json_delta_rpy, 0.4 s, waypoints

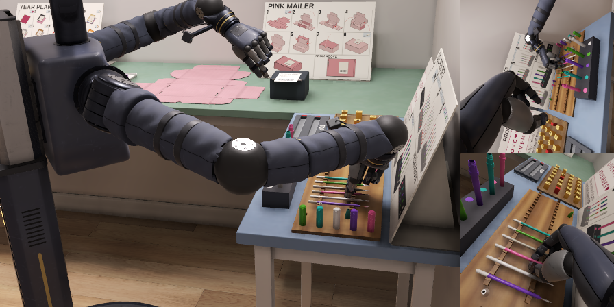R 520 -406 25, -23 20 -95, 67 75 0, 0, tips 15 38 124, 17 55 125, 6 43 69, -10 41 61, -21 40 56. L 491 -79 227, 43 -22 -87, 3 97 -23, 9, tips 15 -30 124, 15 -63 125, 6 -44 74, -10 -40 66, -21 -39 60. Base. Camera -205 -1308 615, 40 83 -39, 89 -45 -5

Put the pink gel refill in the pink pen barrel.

{"right": {"position": {"x": -0.7, "y": 7.8, "z": 26.4}, "rotation": {"roll": -4.7, "pitch": -5.0, "yaw": 3.2}, "thumb": {"thumb_x": 0.1, "thumb_y": 4.1, "thumb_z": -1.2}, "index": {"index_x": 0.6, "index_y": -4.0, "index_z": -1.4}, "middle": {"middle_x": 0.0, "middle_y": -0.1, "middle_z": -1.4}, "ring": {"ring_x": -0.1, "ring_y": -0.1, "ring_z": -0.3}, "little": {"little_x": 0.4, "little_y": 0.6, "little_z": -1.1}}, "left": {"position": {"x": 0.0, "y": 0.0, "z": 0.1}, "thumb": {"thumb_x": 0.0, "thumb_y": 0.2, "thumb_z": -0.2}, "index": {"index_x": -0.2, "index_y": -0.6, "index_z": 0.1}, "middle": {"middle_x": 0.0, "middle_y": 0.1, "middle_z": 0.0}, "ring": {"ring_x": -0.1, "ring_y": -0.1, "ring_z": -0.7}, "little": {"little_x": 0.5, "little_y": 0.1, "little_z": -0.8}}}
